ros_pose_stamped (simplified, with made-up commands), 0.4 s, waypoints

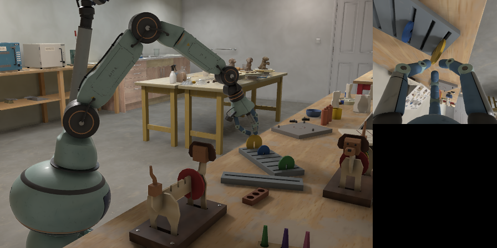R 605 81 94, 46 6 -88, -12 99 1, 20, tips 0 -18 147, 15 9 146, -16 9 146. Base. Camera 140 -1240 452, 14 96 -23, 99 -15 0
pose: {position: {x: 0.6048, y: 0.0813, z: 0.0935}, orientation: {x: -0.058, y: 0.969, z: 0.017, w: 0.240}}
gripper: {position: 0.0196}
thumb: {thumb_x: 0.0000, thumb_y: -0.0177, thumb_z: 0.1466}
index: {index_x: 0.0154, index_y: 0.0089, index_z: 0.1464}
middle: {middle_x: -0.0156, middle_y: 0.0088, middle_z: 0.1463}
base: {forward: 0.0000, left: 0.0000, turn_left: 0.000}

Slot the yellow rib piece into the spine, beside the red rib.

pose: {position: {x: 0.6043, y: 0.0811, z: 0.0748}, orientation: {x: -0.059, y: 0.969, z: 0.017, w: 0.240}}
gripper: {position: 0.0077}
thumb: {thumb_x: 0.0000, thumb_y: -0.0104, thumb_z: 0.1467}
index: {index_x: 0.0099, index_y: 0.0056, index_z: 0.1465}
middle: {middle_x: -0.0101, middle_y: 0.0060, middle_z: 0.1464}
base: {forward: 0.0002, left: 0.0001, turn_left: 0.000}
